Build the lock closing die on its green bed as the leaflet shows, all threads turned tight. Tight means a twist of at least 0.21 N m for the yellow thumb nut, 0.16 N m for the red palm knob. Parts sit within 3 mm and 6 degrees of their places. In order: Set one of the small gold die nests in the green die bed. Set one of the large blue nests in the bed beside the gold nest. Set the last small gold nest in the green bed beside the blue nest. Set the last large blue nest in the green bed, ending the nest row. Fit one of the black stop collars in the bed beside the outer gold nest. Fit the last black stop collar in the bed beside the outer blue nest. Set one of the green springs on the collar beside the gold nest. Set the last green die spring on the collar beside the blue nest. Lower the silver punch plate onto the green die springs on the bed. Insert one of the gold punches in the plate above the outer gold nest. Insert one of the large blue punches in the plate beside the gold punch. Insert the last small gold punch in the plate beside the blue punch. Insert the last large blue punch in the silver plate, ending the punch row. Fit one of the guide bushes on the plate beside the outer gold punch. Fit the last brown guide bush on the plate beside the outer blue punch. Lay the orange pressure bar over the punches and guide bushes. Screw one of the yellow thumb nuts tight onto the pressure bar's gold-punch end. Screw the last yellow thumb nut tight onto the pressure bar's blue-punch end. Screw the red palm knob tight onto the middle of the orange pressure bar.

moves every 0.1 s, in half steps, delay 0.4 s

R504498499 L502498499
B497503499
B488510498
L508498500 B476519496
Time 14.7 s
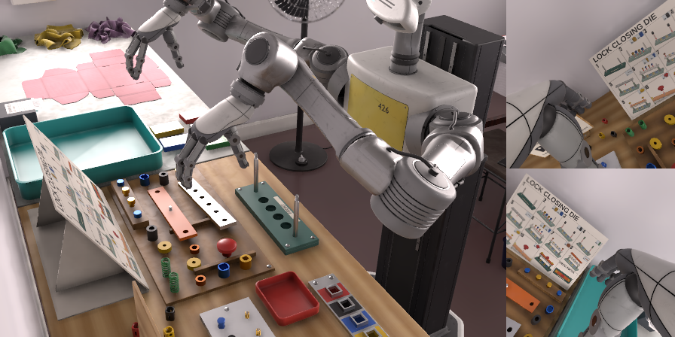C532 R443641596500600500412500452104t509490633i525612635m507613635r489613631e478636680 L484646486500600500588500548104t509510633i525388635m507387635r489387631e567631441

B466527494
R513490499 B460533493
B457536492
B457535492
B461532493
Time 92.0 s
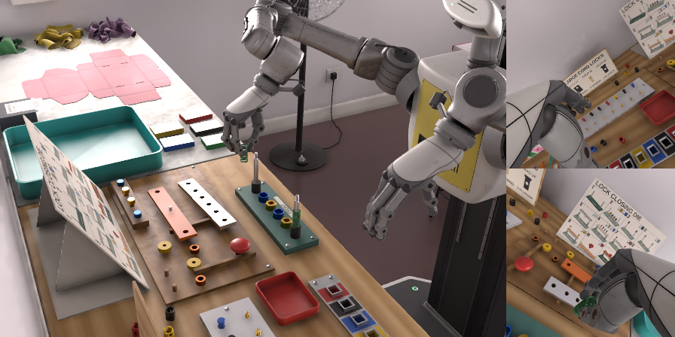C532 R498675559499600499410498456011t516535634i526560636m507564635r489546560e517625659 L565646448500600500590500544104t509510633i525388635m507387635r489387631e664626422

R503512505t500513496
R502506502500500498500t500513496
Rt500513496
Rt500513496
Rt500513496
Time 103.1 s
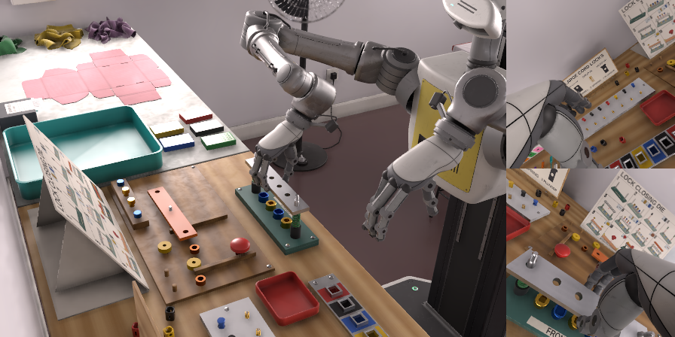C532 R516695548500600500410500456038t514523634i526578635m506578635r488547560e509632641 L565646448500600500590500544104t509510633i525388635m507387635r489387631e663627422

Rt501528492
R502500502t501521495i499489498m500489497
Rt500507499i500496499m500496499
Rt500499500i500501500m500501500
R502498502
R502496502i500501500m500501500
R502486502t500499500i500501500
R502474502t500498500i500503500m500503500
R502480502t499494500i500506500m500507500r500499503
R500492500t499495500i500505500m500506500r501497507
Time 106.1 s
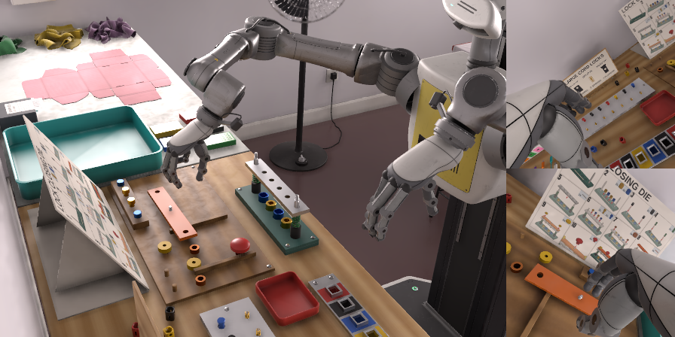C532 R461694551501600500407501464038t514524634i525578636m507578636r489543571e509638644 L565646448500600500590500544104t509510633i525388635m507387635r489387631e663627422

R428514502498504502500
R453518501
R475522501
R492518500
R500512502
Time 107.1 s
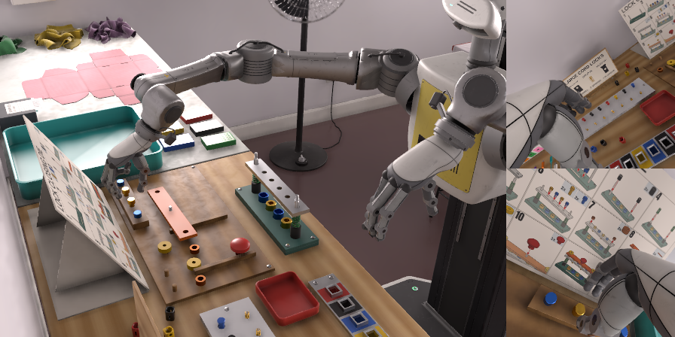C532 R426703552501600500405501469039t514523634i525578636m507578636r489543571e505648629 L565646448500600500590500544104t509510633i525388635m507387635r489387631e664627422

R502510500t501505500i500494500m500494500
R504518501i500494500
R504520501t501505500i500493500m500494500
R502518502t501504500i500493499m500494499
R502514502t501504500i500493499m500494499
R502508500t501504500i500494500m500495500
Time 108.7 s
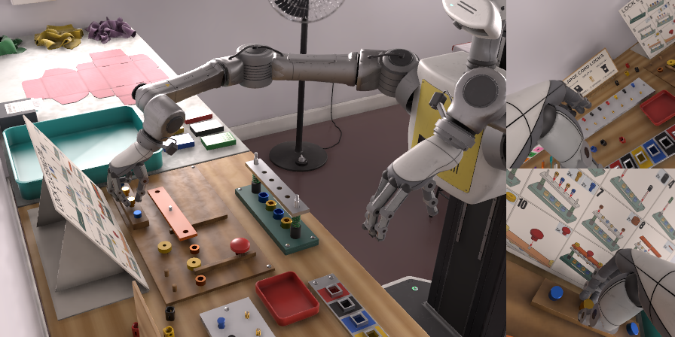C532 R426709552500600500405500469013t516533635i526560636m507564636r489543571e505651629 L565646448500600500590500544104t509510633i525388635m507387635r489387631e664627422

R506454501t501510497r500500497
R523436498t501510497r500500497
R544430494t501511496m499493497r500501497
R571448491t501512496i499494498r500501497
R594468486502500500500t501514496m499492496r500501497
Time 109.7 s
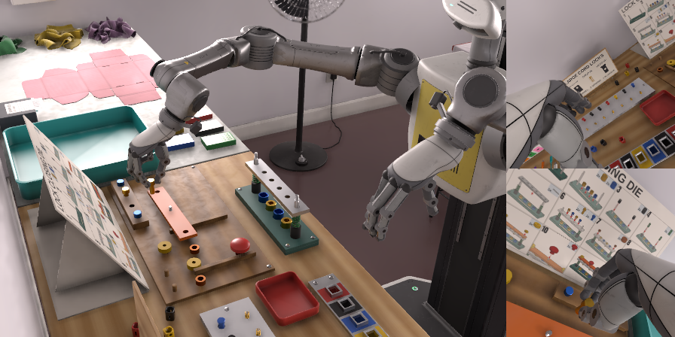C532 R444693549499600500405499469010t516536634i526560635m506564635r489545562e506641635 L565646448500600500590500544104t509510633i525388635m507387635r489387631e664627422

R607480482t501514496
R605480482t501514496
R607480482t501514496
R607480482t501514496
R607480482t500514496
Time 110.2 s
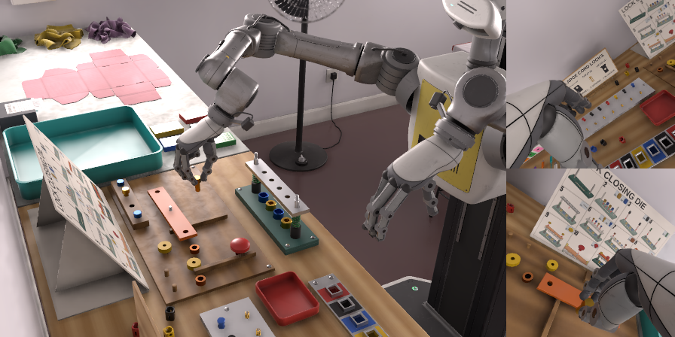C532 R472688544499600500405499469009t516536634i526559635m506564635r489547560e508634639 L565646448500600500590500544104t509510633i525388635m507387635r489387631e663627422

R607480482t500514496
R605480484t500513496
R594484486t500514496
R580488487t500514496
R556502493t500514496
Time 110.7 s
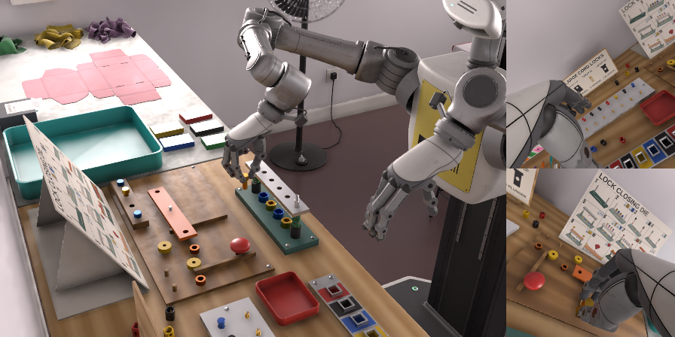C532 R501683539499600500405499469009t516536634i526559635m506564635r489547560e508628634 L565646448500600500590500544104t509510633i525388635m507387635r489387631e663627422

R533514496t500514496
R514516501t500514496
R504512503t500514496
R502506502t500514496
Rt500514496
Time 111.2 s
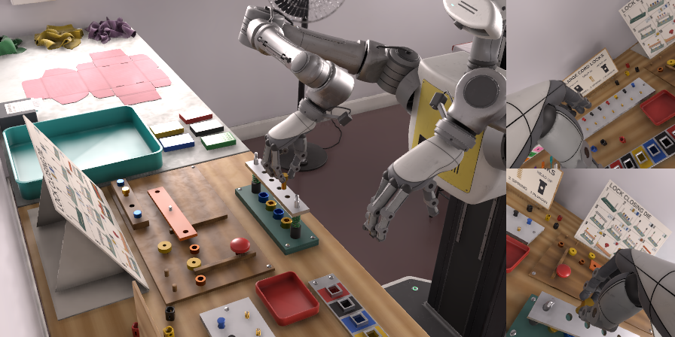C532 R522681535499600500405499469009t516536634i526559635m506564635r489547560e509623622 L565646448500600500590500544104t509510633i525388635m507387635r489387631e663627422

Rt500513496
Rt500513496
Rt500514496
Rt500514496
R499500504t500514496
Rt500514496
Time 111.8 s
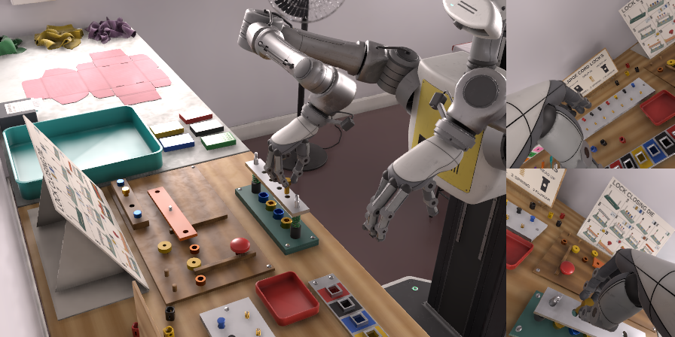C532 R523683535500600500405500469009t516536634i526559635m506564635r489547560e508625620 L565646448500600500590500544104t509510633i525388635m507387635r489387631e663627422

Rt500514496
Rt499514496
Rt499514495
Rt499514495
R504498503t499514495
R506502501t499513496
R506504501t499513496
R504504503t499513496
R502504502t499513496
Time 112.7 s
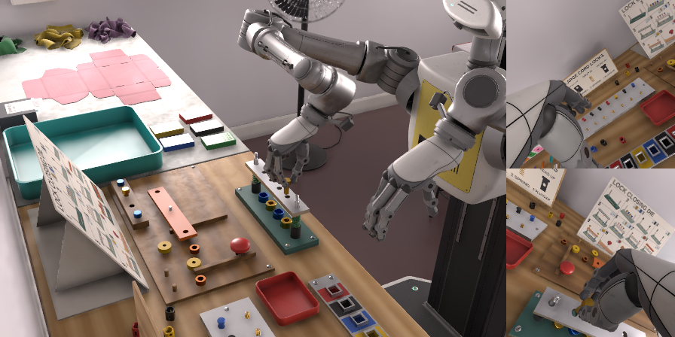C532 R523684535500600500405500469009t516536634i526559635m506564635r489547560e508625620 L565646448500600500590500544104t509510633i525388635m507387635r489387631e663627422

R502504502t499513496
R502506502t499513496
R502506502t499513496
R500504502t499513496
Rt499513496
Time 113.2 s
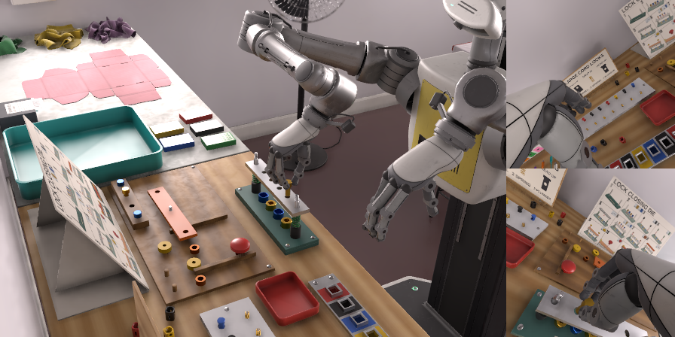C532 R523685535500600500405500469009t516536634i526559635m506564635r489547560e508625619 L565646448500600500590500544104t509510633i525388635m507387635r489387631e663627422

Rt499513496
Rt499513496
Rt499513496
R502504502t499513496m501492497
R502512502t498513496
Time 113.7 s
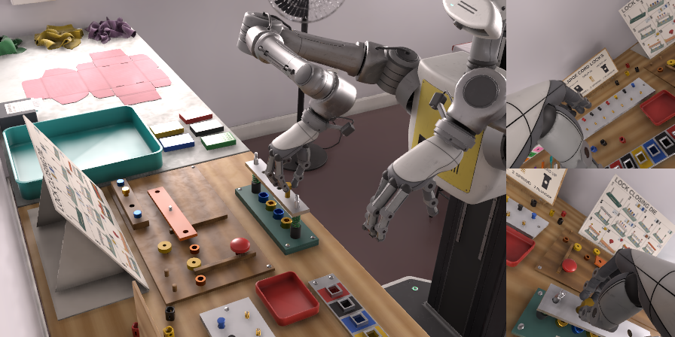C532 R523686534500600500405500469009t516536634i526559635m506564635r489547560e508626619 L565646448500600500590500544104t509510633i525388635m507387635r489387631e663627422

R502518502t498513496
R502520502t498511497i498495498m500492497
R501516504t498509497i498496498m499493497
R501512504t498509497
R502508502t498510497
R502502502t498510497i499496499
Rt498511497
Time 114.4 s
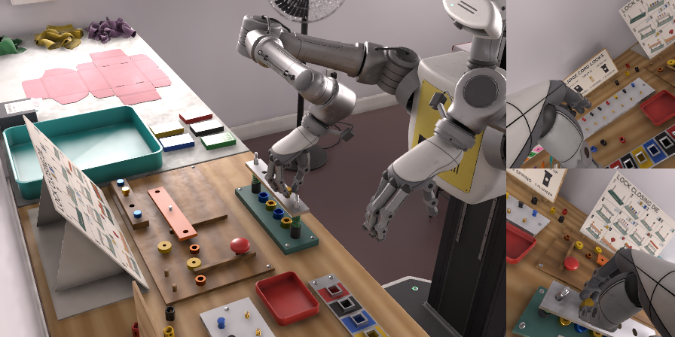C532 R523690534500600500405500469010t516536634i526560635m507564636r489547560e507628618 L565646448500600500590500544104t509510633i525388635m507387635r489387631e663627422

Rt498510497
Rt498510497
Rt499505499i500498499m500497499
Rt500501500i500500499m500499500
R502498502t500499500i500501500m500501500
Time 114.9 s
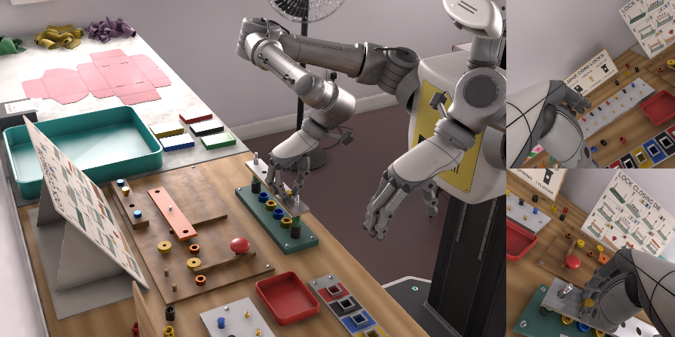C532 R523692534500600500405500469010t516536634i525560635m506564635r489547560e507629618 L565646448500600500590500544104t509510633i525388635m507387635r489387631e663627422

hold
Rt500499499i500501500m500501499
Rt500499500i500501500m500501500
Rt499496500i500504500m500504500
Rt500499500i500501500m500501500
R497486504t499496500i500505500m500504500r500499502
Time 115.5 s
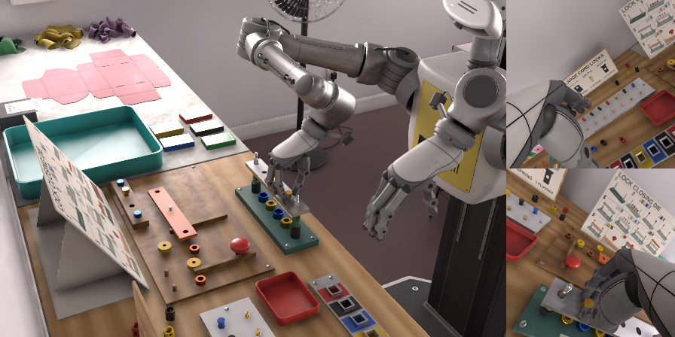C532 R523692534500600500405500469013t516534635i526561635m506565636r489547560e507629618 L565646448500600500590500544104t509510633i525388635m507387635r489387631e663627422

R493466503t499495500i500509500m500505500r500498505
R467466504t499493500i500512500m500508500r500497507
R429486507500498500500r500498507
R404504510t500498500r500499506
R394510510498498500500
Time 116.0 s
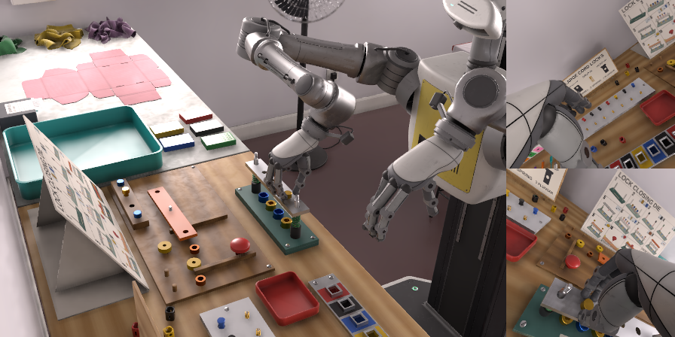C532 R523691535500600500405500469019t515531634i526564635m506568636r489547561e507629619 L565646448500600500590500544104t509510633i525388635m507387635r489387631e663627422

R392510510498498502500r500500502
R394510510500498502500
R394512510500498502500
R393512508498498502500
R393514508498498502500
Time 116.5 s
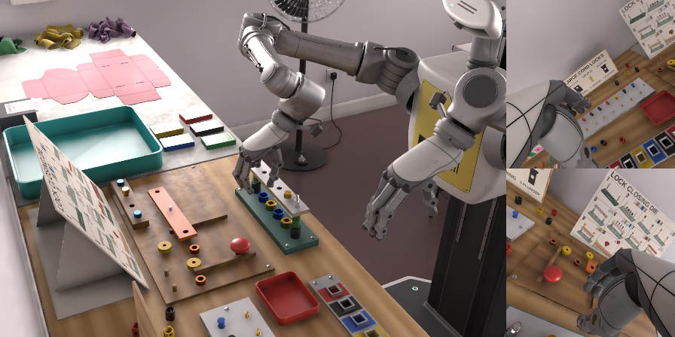C532 R507688536500600501405501468035t514525634i526576635m506576636r489543570e507630629 L565646448500600500590500544104t509510633i525388635m507387635r489387631e663627422

R394512510498498502500
R394512510498498502500
R395512508
R395514506500498502500
R393512508499496504500
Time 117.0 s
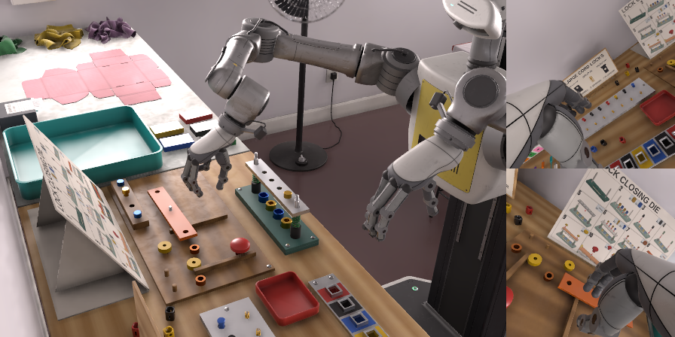C532 R474691538501600501406501466035t514525634i526576635m506576636r489544571e507635634 L565646448500600500590500544104t509510633i525388635m507387635r489387631e663627422

R405518506
R422528505
R448534504
R475534503
R494528501500498502500
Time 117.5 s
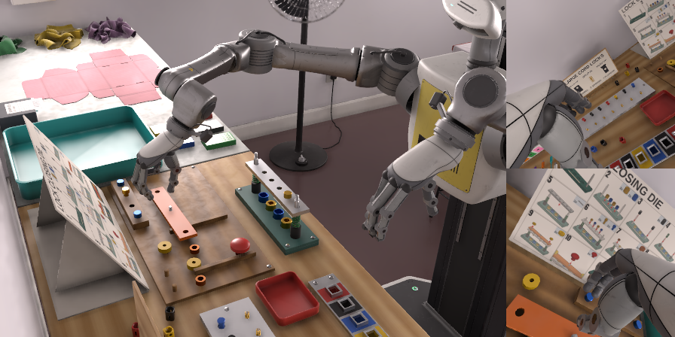C532 R445695540501600501407501463035t514525634i526576635m506576636r489544571e505642629 L565646448500600500590500544104t509510633i525388635m507387635r489387631e664627422

R500518502
R502508500
R502502500
hold
hold
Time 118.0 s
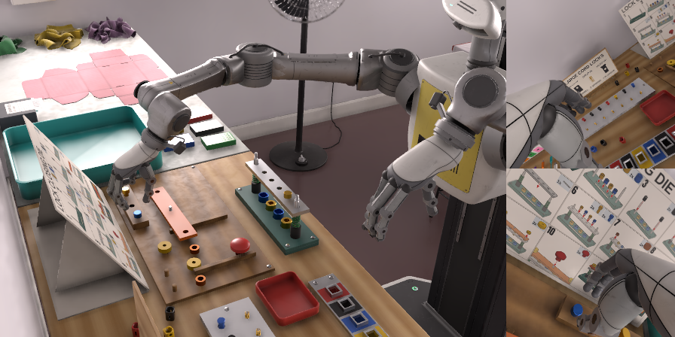C532 R432703541500600500407500462035t514525634i526576635m506576636r489544571e504648623 L565646448500600500590500544104t509510633i525388635m507387635r489387631e664627422

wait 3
R504498501
hold
hold
R502500502t500501500m500499500
R502508502t501504500i500497500m500496500
R502518502t501505500i500495500m500495500
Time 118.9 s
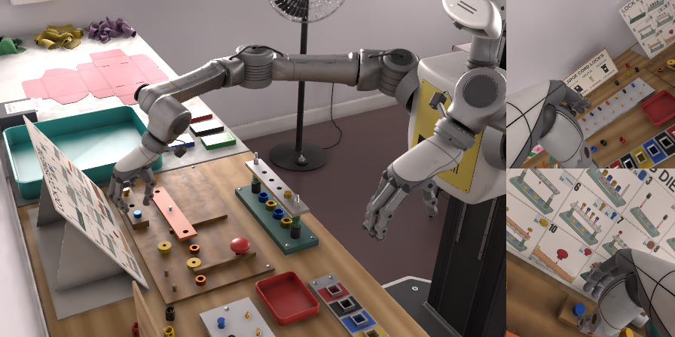C532 R432705541500600500407500462035t514525634i526576635m506576636r489544571e504649623 L565646448500600500590500544104t509510633i525388635m507387635r489387631e664627422

R502522500t501505500m500494500
R502520500t501504500i500495500m500494500
R502512502t501504500i500495500m500494500
R504504503i500495500m500494500
R504500501t501504500i500495500m500494500
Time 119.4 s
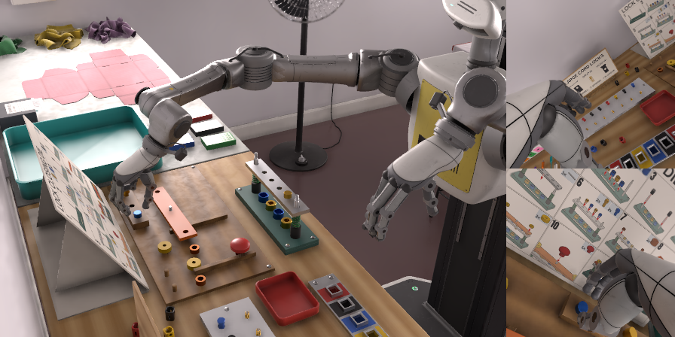C532 R432708541500600500407500462027t515529634i526573635m506572636r489544571e504650623 L565646448500600500590500544104t509510633i525388635m507387635r489387631e664627422

Rt501504500i500495500m500494500
Rt500499500i500495500m500499499
Rt500499500i500495500
R502500502i500495500
Rt500502500i500498500
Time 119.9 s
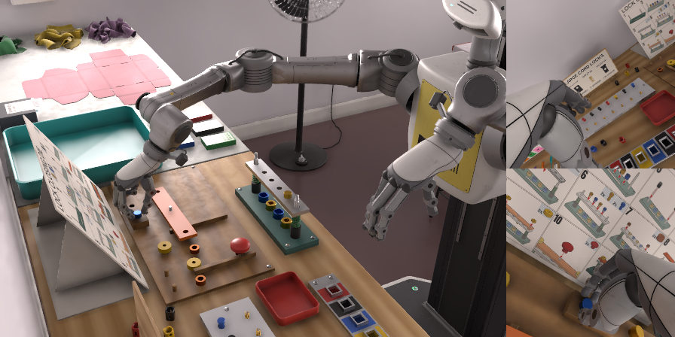C532 R432710540500600500407500462015t516534634i526565635m506564636r489544571e504652623 L565646448500600500590500544104t509510633i525388635m507387635r489387631e664627422

Rt501507498i499499499m500497499
Rt501511497i499498498m500496498r500500497
Rt501511497i499496498m500495498
Rt501510497i499495498r500500497
Rt501509497r500500497
